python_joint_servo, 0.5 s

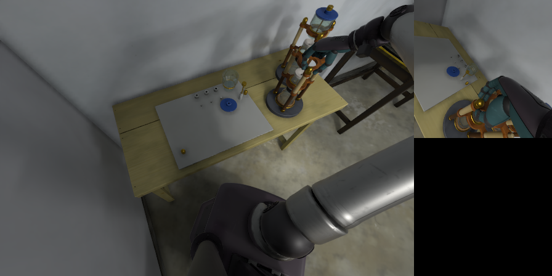R joints 36 44 43 66 11 68 -78, 631 0 291, 1 5 -100, 34 94 5, 26, tips 15 26 124, 23 68 125, 6 67 125, -10 39 62, -22 39 56. Torso joints 604. Camera 2 175 749, 42 16 -89, 36 -93 0
arm.servo_j([0.622, 0.765, 0.744, 1.148, 0.198, 1.184, -1.364])
arm.gripper.move(0.026)
arm.move_thumb(0.015, 0.026, 0.124)
arm.move_index(0.023, 0.068, 0.125)
arm.move_middle(0.006, 0.067, 0.125)
arm.move_ring(-0.010, 0.039, 0.062)
arm.move_little(-0.022, 0.039, 0.056)
torso.move(0.604)

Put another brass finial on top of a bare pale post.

arm.servo_j([0.619, 0.694, 0.771, 1.144, 0.210, 1.257, -1.346])
arm.gripper.move(0.030)
arm.move_thumb(0.015, 0.024, 0.124)
arm.move_index(0.023, 0.069, 0.125)
arm.move_middle(0.006, 0.069, 0.125)
arm.move_ring(-0.010, 0.040, 0.066)
arm.move_little(-0.021, 0.039, 0.060)
